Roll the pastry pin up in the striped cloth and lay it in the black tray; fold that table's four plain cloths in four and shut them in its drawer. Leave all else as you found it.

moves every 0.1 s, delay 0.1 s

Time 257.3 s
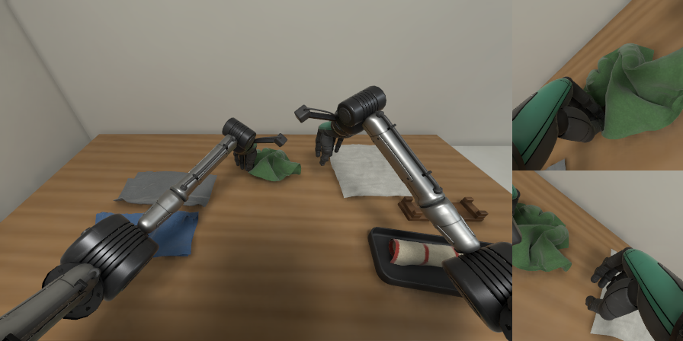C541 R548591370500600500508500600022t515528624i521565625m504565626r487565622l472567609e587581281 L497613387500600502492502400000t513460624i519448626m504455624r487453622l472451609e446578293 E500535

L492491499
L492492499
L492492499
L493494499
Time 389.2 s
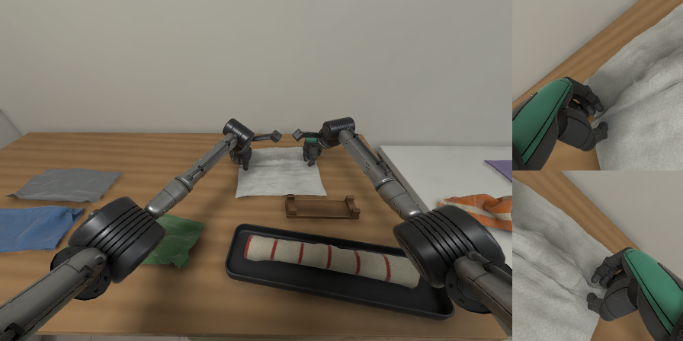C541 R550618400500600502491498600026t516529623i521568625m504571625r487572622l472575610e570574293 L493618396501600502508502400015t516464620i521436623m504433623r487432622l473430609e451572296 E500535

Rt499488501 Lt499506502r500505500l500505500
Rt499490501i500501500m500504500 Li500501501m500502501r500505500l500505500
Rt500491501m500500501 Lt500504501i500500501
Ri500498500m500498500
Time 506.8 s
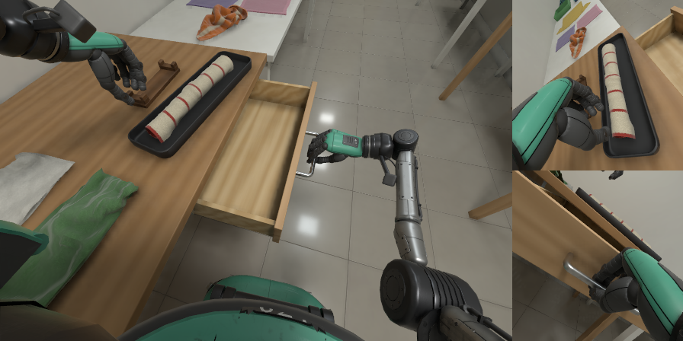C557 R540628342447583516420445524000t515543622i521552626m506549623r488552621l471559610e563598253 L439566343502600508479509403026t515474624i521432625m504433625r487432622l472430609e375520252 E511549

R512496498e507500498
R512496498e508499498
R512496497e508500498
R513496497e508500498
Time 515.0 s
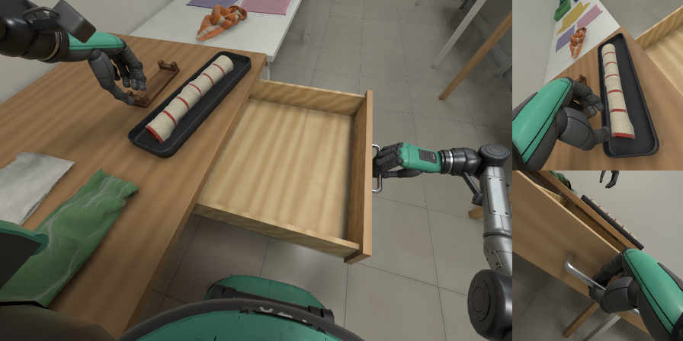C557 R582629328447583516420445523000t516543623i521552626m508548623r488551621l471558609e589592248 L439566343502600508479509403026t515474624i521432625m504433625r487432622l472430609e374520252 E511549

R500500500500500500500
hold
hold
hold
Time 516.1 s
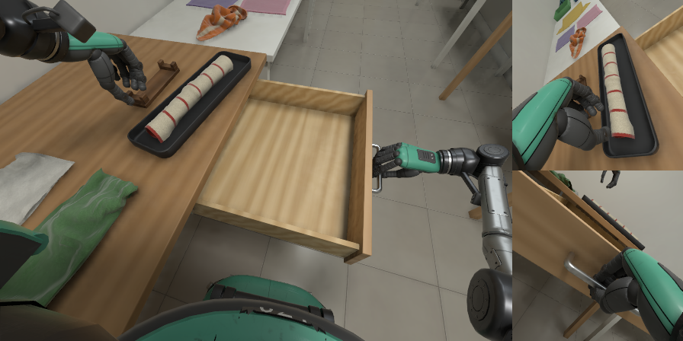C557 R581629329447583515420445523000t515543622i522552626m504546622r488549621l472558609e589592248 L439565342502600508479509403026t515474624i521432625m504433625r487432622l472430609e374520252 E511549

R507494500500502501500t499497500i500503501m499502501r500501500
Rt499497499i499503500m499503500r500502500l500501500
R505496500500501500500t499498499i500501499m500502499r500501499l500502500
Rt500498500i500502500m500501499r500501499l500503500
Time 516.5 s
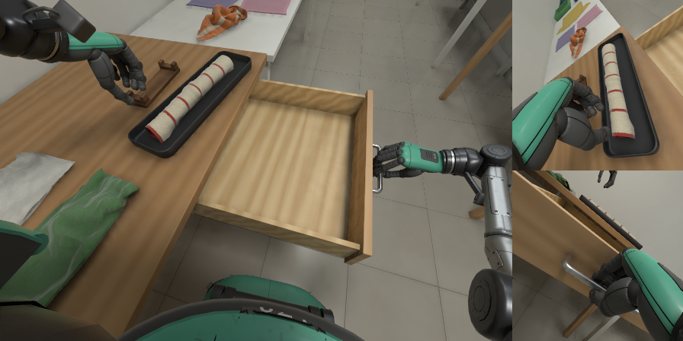C557 R583628329446583516421444524000t515539621i522556626m503552624r488555622l472561609e589591248 L439565342502600508479509403026t515474624i521432625m504433625r487432622l472430609e374520252 E511549

Rt500491501i500511499m500511500r500508499l499507500
Rt500484502i500518499m500518500r500513499l500512500
R502497499t500486502i499512499m500519499r500513499l500510500
Rt500493502i499505500m502512501r500511499l501505500
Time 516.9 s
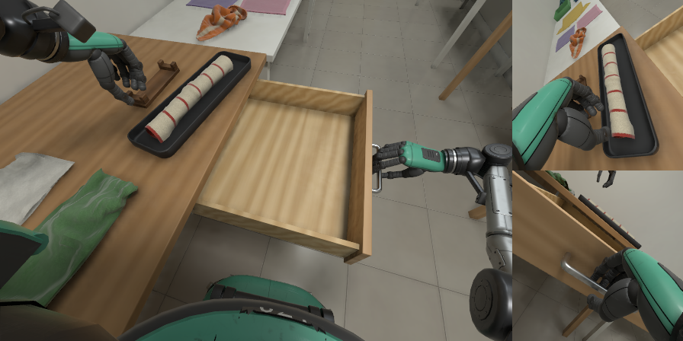C557 R583628329447583516421444525030t515526623i522572626m503569624r488567621l472572609e589591248 L439565343502600508479509403026t515474624i521432625m504433625r487432622l472430609e374520252 E511549

Rt500498501i499499500m501502501r500504500
Ri500498500r500500501
Ri500499500m500497500
R499500500
hold
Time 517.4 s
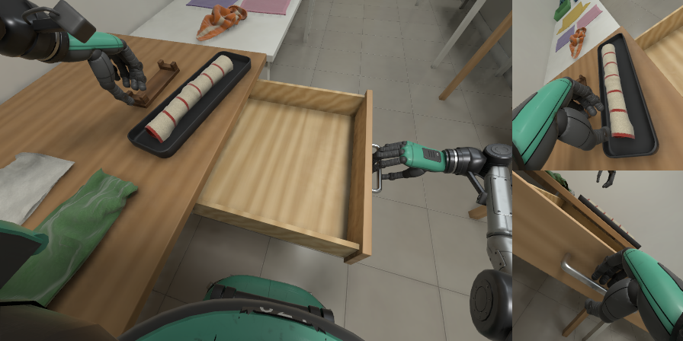C557 R583628329447583516421444525032t515524624i521570626m504570625r488571622l472573609e589591248 L439566343502600508479509403026t515474624i521432625m504433625r487432622l472430609e374520252 E511549

hold
R499500500
R499500501
hold
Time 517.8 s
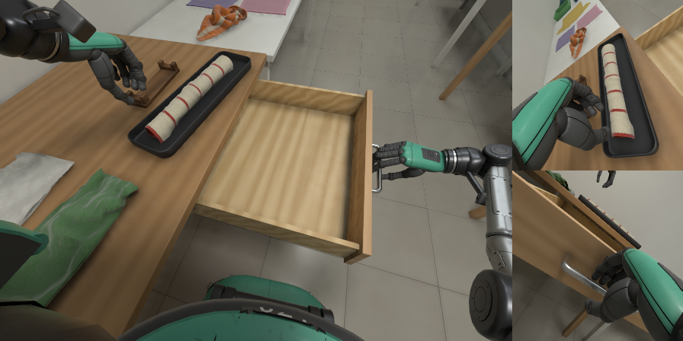C557 R583628329447583516421444525032t515524624i521570626m504570625r488571622l473573609e589591248 L439565343502600508479509403026t515474624i521432625m504433625r487432622l472430609e374520252 E511549

hold
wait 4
R502496499
R504491498
R508486497
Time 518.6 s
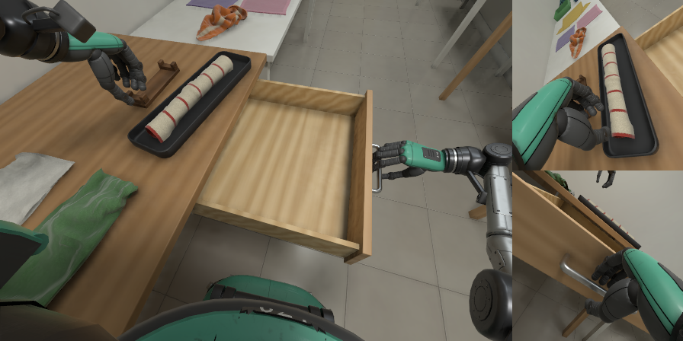C557 R584626329447583516421444525032t515524624i521570626m504570625r488571622l473573609e590591247 L439565343502600508479509403026t515474624i521432625m504433625r487432622l472430609e374520252 E511549

R509483497
R509477496500500499500
R508472495499500497500e511497492
R504467494498500495500e515496488
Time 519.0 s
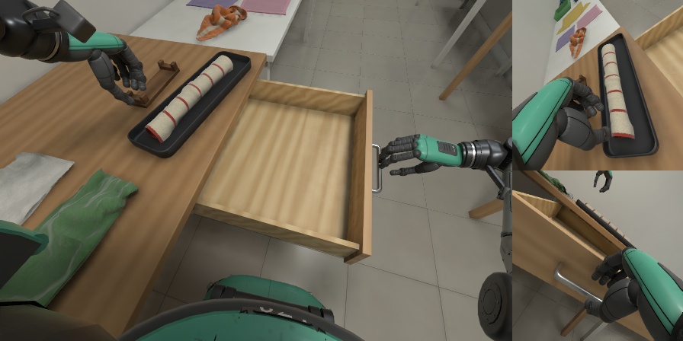C557 R587617327448584516420446525032t515524624i521570626m504570625r488571622l473573609e593590245 L439565342502600508479509403026t515474624i521432625m504433625r487432622l472430609e374520252 E511549

R499465493498500493500e514495488
R496463493498500492500e516493487
R494462493498500492500e516491490
R490466494497500492500e512493495
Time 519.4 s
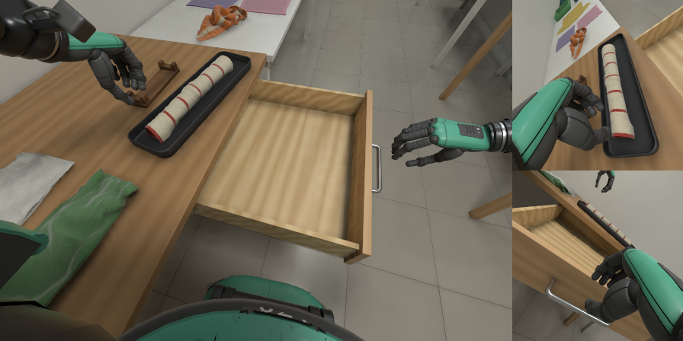C557 R587602324459590513414457527032t515524624i521570626m504570625r488571622l473573609e599587240 L439565343502600508479509403026t515474624i521432625m504433625r487432622l472430609e374520252 E511549

R486468495498500493500
R480473497498500493500
R473477499498499494500
R468481501498499494500
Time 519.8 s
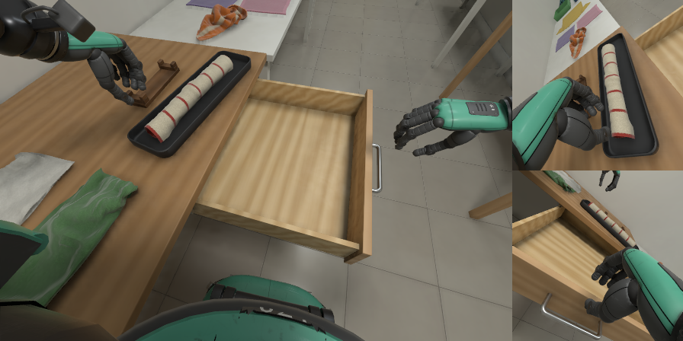C557 R579590322468594510410467528032t515524624i521570626m504570625r488571622l473573609e601586241 L439565342502600508479509403026t515474624i521432625m504433625r487432622l472430609e374520252 E511549

R466483502498500494500
R465483502498500494500
R465483502499500494500
R465484502499499494500
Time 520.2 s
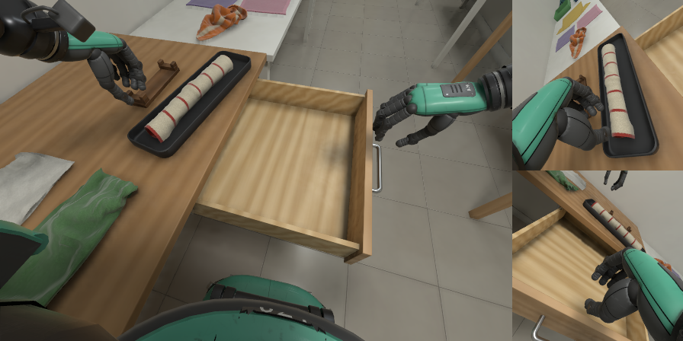C557 R564583323478597507407477528032t515524624i521570626m504570625r488571622l473573609e599585246 L439565342502600508479509403026t515474624i521432625m504433625r487432622l472430609e374520252 E511549

R465484502498499494500
R464484502498500494500
R465484502499500494500
R466484502499500495500e497487520
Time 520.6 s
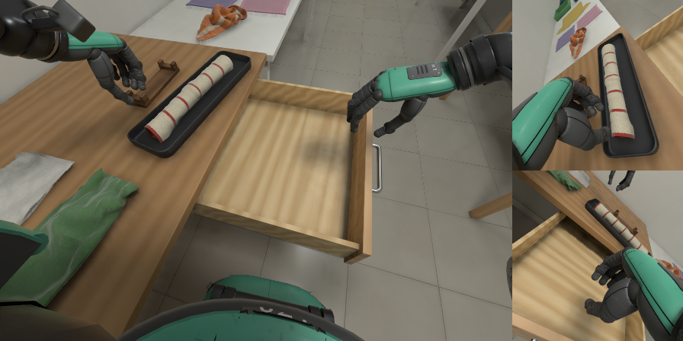C557 R550577324487599504405486528032t515524624i521570626m504570625r488571622l473573609e596582254 L439565342502600508479509403026t515474624i521432625m504433625r487432622l472430609e374520252 E511549

R469486502498500495500e499484519
R474488501499500496500
R479490501499500497500
R484492501499500498500
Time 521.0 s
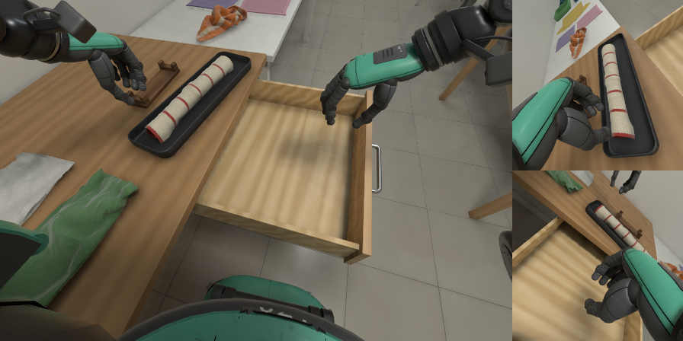C557 R539572325494600502404493528032t515524624i521570626m504570625r488571622l473573609e595577262 L439566343502600508479509403026t515474624i521432625m504433625r487432622l472430609e374520252 E511549

R489494501500500498500
R494497500
hold
hold
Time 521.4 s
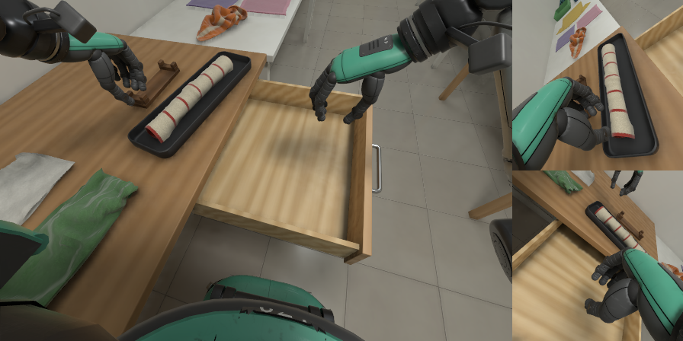C557 R536571325495600502404495528032t515524624i521570626m504570625r488571622l473573609e593576264 L439566343502600508479509403026t515474624i521432625m504433625r487432622l472430609e374520252 E511549

hold
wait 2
Re513489499
Re525478496
Re529472495
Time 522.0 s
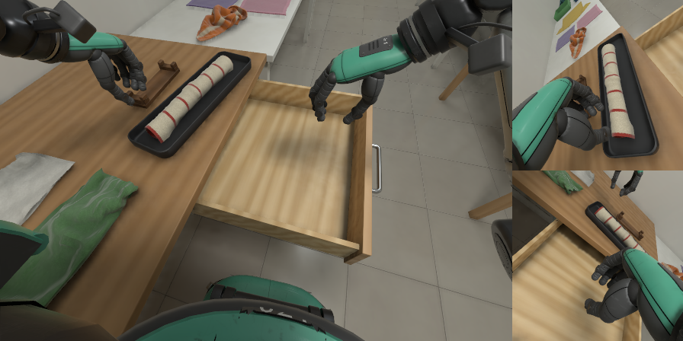C557 R536571325496600502404495528032t515524624i521570626m504570625r488571622l473573609e598572263 L439566342502600508479509403026t515474624i521432625m504433625r487432622l472430609e374520252 E511549

R500499500e526470495
Re524470495
Re521469495
Re517472495
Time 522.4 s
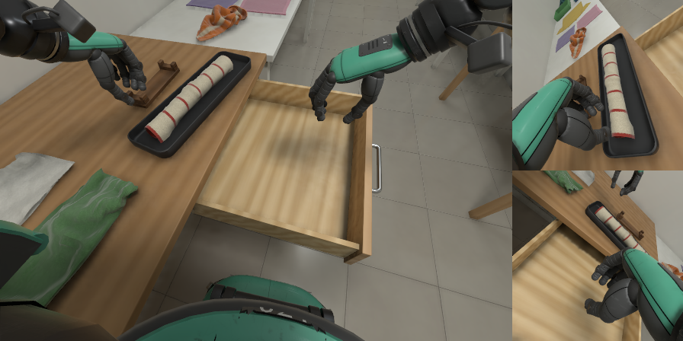C557 R536571325496600502404496528032t515524624i521570626m504570625r488571622l473573609e608559261 L439565342502600508479509403026t515474624i521432625m504433625r487432622l472430609e374520252 E511549

hold
hold
hold
Re501497500
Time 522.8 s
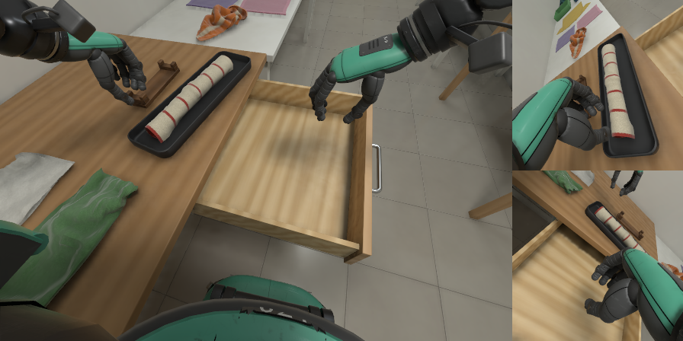C557 R536571325495600502404495528032t515524624i521570626m504570625r488571622l472573609e610555261 L439565343502600508479509403026t515474624i521432625m504433625r487432622l472430609e374520252 E511549

hold
hold
B500500504
B500500512
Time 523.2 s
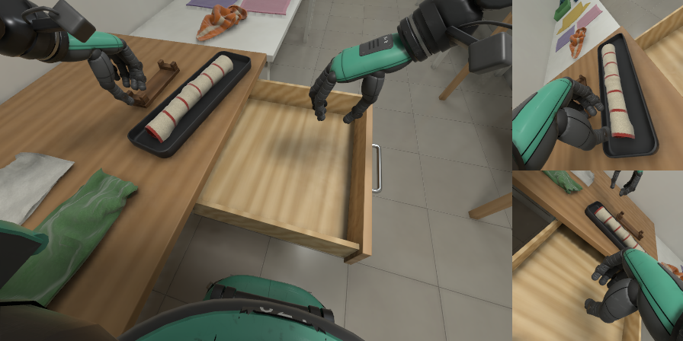C557 R536571325495600502404495528032t515524624i521570626m504570625r488571622l472573609e611554261 L439565342502600508479509403026t515474624i521432625m504433625r487432622l472430609e374520252 E511549

B500500520
B500500527
B500500534
B500500541
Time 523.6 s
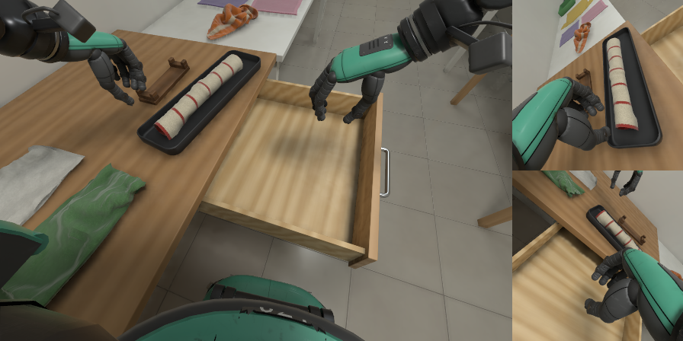C557 R536571325495600502404495528032t515524624i521570626m504570625r488571622l472573609e610554262 L439565342502600508479509403026t515474624i521432625m504433625r487432622l472430609e374520250 E511549

B500500548
B499500554
B499500560
B500500565
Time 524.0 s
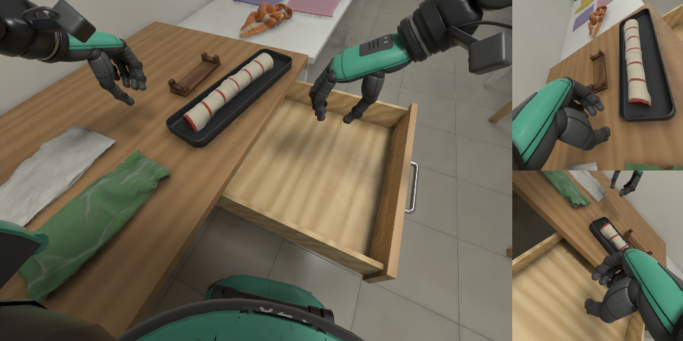C557 R536571325495600501404495528032t515524624i521570626m504570625r488571622l472573609e610554263 L439565342502600508479509403026t515474624i521432625m504433625r487432622l472430609e373520249 E511549

B500500570
B500501574
B500501578
B500500581
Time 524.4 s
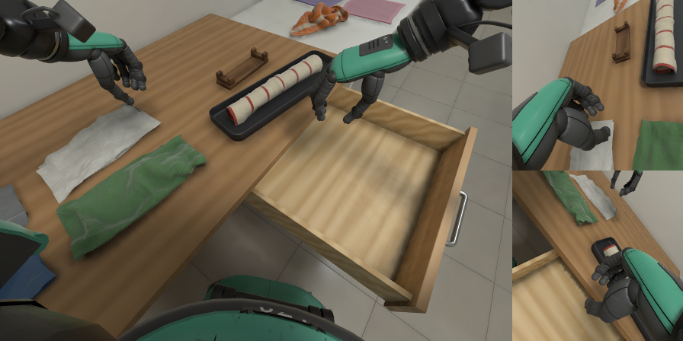C557 R536571325495600501404495528032t515524624i521570626m504570625r488571622l473573609e609554264 L439565342502600508479509403026t515474624i521432625m504433625r487432622l472430609e373520248 E511549

B499500584
B499500585
B500500587
B500500587
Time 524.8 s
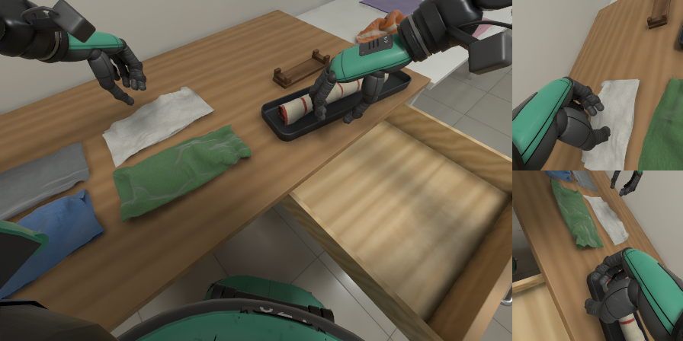C557 R536571325495600501404495528032t515524624i521570626m504570625r488571622l473573609e609554264 L439565343502600508479509403026t515474624i521432625m504433625r487432622l472430609e373520248 E511549

B500501587
B499501585
B499500584
B499500582
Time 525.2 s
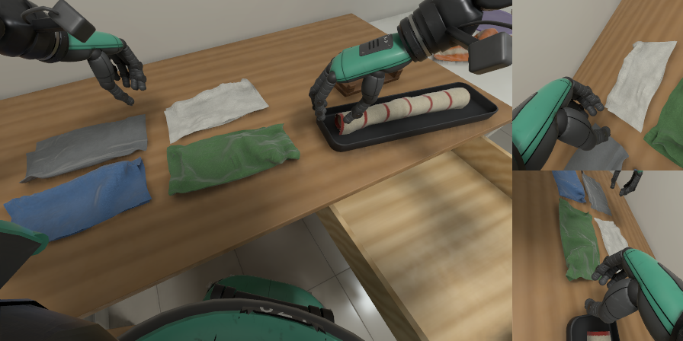C557 R536571325495600501404495528032t515524624i521570626m504570625r488571622l472573609e609554264 L439566342502600508479509403026t515474624i521432625m504433625r487432622l472430609e373520248 E511549

B500500579
B500500576
B500500572
B500500567
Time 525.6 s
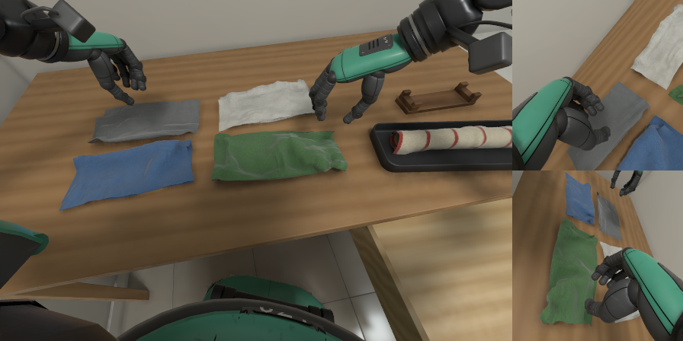C557 R536571325495600501404495528032t515524624i521570626m504570625r488571622l472573609e610554263 L439565342502600508479509403026t515474624i521432625m504433625r487432622l472430609e373520249 E511549

B500500561
B500500555
B500501549
B500500543
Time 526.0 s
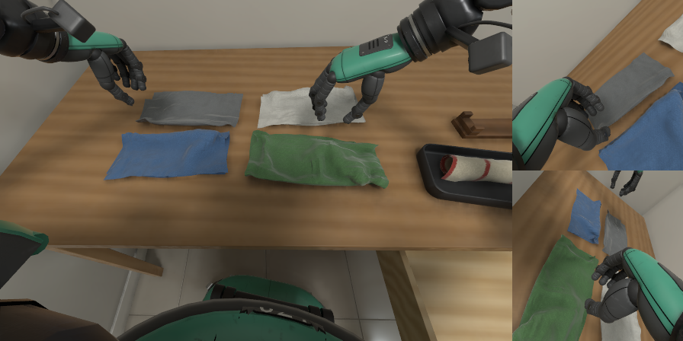C557 R536571325496600501404495528032t515524624i521570626m504570625r488571622l472573609e610554262 L439565343502600508479509403026t515474624i521432625m504433625r487432622l472430609e374520250 E511549

B500500537
B500500530
B500500522
B499500514
